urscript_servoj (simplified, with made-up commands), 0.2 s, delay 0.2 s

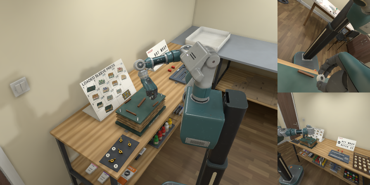R joints 113 80 -118 113 -55 98 67, 321 -303 196, 0 1 -100, -82 57 1, 13, tips 15 31 124, 24 59 125, 6 59 125, -10 42 56, -22 42 51. Torso joints 709. Base. Camera 129 753 1062, 20 -76 -61, -97 -25 0
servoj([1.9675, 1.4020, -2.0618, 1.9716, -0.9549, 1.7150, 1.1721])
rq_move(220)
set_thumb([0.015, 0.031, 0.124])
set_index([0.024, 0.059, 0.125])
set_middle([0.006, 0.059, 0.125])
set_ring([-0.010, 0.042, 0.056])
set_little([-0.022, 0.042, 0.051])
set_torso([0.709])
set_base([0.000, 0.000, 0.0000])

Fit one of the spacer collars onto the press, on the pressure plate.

servoj([1.9672, 1.3991, -2.0614, 1.9728, -0.9537, 1.7130, 1.1757])
rq_move(255)
set_thumb([0.016, 0.044, 0.121])
set_index([0.023, 0.053, 0.123])
set_middle([0.006, 0.054, 0.122])
set_base([-0.029, -0.078, 0.0003])
